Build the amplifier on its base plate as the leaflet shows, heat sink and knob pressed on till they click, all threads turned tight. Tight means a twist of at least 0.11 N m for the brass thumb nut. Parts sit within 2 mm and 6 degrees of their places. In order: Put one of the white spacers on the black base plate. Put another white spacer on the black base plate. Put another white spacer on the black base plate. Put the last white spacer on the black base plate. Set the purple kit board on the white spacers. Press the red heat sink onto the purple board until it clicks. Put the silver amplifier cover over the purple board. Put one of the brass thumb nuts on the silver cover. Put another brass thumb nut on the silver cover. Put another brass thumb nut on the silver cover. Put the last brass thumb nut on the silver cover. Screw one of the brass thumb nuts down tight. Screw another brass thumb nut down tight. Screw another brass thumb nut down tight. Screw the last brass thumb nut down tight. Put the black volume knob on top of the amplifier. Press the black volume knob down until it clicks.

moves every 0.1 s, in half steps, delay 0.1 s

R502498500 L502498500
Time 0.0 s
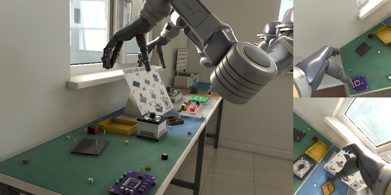C512 R506519537500600500405500530096t515488623i521606624m504606625r487607622l472604602e583508573 L487512429500600500595500470096t515512623i521394624m504394625r487393622l472396602e545508368

Rm500498500
Ri498500500m500481499r500489501l500498501
Ri496500500m500456485r500458494l502476507
Ri495500500m502446462r502437467l506446496
Rm502461457r503451448l507440468
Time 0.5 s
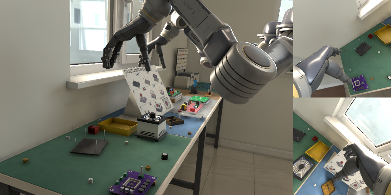C512 R506519537500600500405500530080t515488623i517606624m504559608r488560612l474574609e583508573 L487512429500600500595500470096t515512623i521394624m504394625r487393622l472396602e545508368

Ri498500500m502484471l505464455
Rl501490466
Rm500499494l500501485
Rt500501500i500499500m500500495r500501495l500501494
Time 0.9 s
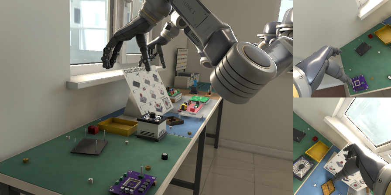C512 R506519537500600500405500530072t515488623i515605624m506543578r490539570l478538562e583508573 L487512429500600500595500470096t515512623i521394624m504394625r487393622l472396602e545508368

R506506499500498500500t500509501i500491501
R511514498500494502500t500514501i500488501
R515526499500492502500t500514499i500485495
R518538500500488502500t500512493i500486489
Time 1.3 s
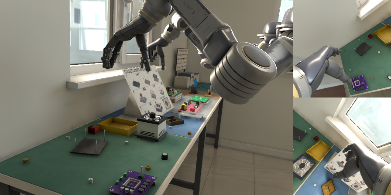C512 R507523537500600500404500527051t515502624i515591624m506544574r490540566l479539560e585512574 L487512429500600500595500470096t515512623i521394624m504394625r487393622l472396602e545508368

R523548499502484502500t500513485i500487484
R527556497502482502500t501510485i501490488
R527560495500482502500t501511489i501490494e545548511
R527560495500480502500t501511496i501490499
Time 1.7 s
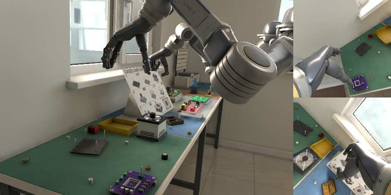C512 R512535536498600500401498514027t516517608i516574608m506544574r490540566l479539560e593522576 L487512429500600500595500470096t515512623i521394624m504394625r487393622l472396602e545508368

R529560496500480502500t501510499i501495500
R529562496499480504500t501508500i501495500
R527562497499480504500t500498499i501497499
R527562497502480502500t500505497i502488495m500500497r500500498l500501498e552540496
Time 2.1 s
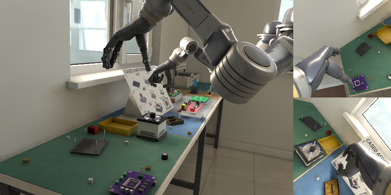C512 R517547536496600500400496500014t517527607i518567608m506544574r490540566l479539560e602531577 L487512429500600500595500470096t515512623i521394624m504394625r487393622l472396602e545508368

R527560495502482502500t500500499i500498500m501500500r499500500l501500500e552536496
R527560495499482504500t500502501m500500501r500500501l500500501
R527562497499480504500t500502500i500499501m500500501r500501500l500500501
R529562498500480502500t501511496i502489495m500500497r500500497l500500498
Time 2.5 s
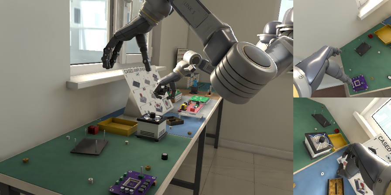C512 R523563535493600499402493483010t517529606i518563607m506543574r490540566l478539560e617543574 L487512429500600500595500470096t515512623i521394624m504394625r487393622l472396602e545508368

R527562495500480502500t501500500i499502500m500500501r500500499l501500500
R526562495500482502500t500497502i499506502r500500501e546524485
R525560497498484502500m500500502l500500501
R523560499498484502500
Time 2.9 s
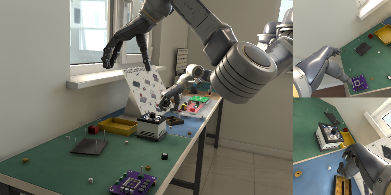C512 R529577534492600497405491469009t518530606i518564607m506543574r490540566l479539559e628549570 L487512429500600500595500470096t515512623i521394624m504394625r487393622l472396602e545508368

R519554498500488502500
R513546499500492502500
R508534500500494500500
R506522499
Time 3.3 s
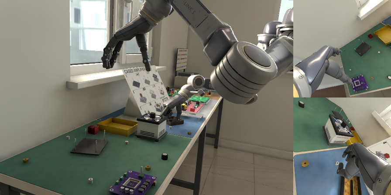C512 R532588534491600496408490462010t517529607i518565608m506543574r490540566l478539559e634552567 L487512429500600500595500470096t515512623i521394624m504394625r487393622l472396602e545508368

R504514501
hold
hold
hold
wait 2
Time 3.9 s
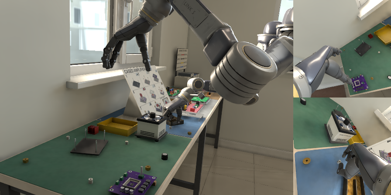C512 R532590534491600496408491462010t517529607i518565608m506543574r490540566l478539559e634553566 L487512429500600500595500470096t515512623i521394624m504394625r487393622l472396602e545508368

R502496500
hold
hold
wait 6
R502510498
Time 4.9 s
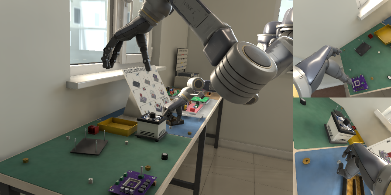C512 R532589534491600496408491462010t517529607i518565608m506543574r490540566l478539559e634552566 L487512429500600500595500470096t515512623i521394624m504394625r487393622l472396602e545508368

R500520500
R500524500
R502524500
R502514500
